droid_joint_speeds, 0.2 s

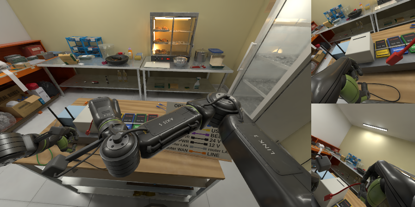R joints 91 -5 -86 121 11 -89 95, 354 230 368, 51 50 -70, 62 35 70, 0, tips 18 37 107, 19 50 108, 7 45 63, -10 43 56, -22 42 51. L joints 51 113 -66 143 54 -45 82, 327 375 197, 10 -23 -97, -91 -42 0, 10, tips 18 -30 106, 18 -65 107, 6 -44 74, -10 -40 66, -21 -39 59. Torso joints 468. Base. Head 4 39. Camera 107 14 629, 78 5 -63, 7 -100 1

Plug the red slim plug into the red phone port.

[0.00, -0.04, -0.01, -0.04, 0.00, 0.00, 0.00, 1.00, 0.000, 0.000, 0.000, 0.000, 0.000, 0.000, 0.000, 0.000, 0.000, 0.000, 0.000, 0.000, 0.000, 0.000, 0.000, -0.01, 0.03, -0.03, -0.03, 0.01, 0.06, -0.03, 0.89, 0.000, 0.000, 0.000, 0.000, 0.000, 0.000, 0.000, 0.000, 0.000, 0.000, 0.000, 0.000, 0.000, 0.000, 0.000, 0.000, 0.000, -0.002, 0.00, 0.00, 0.00]
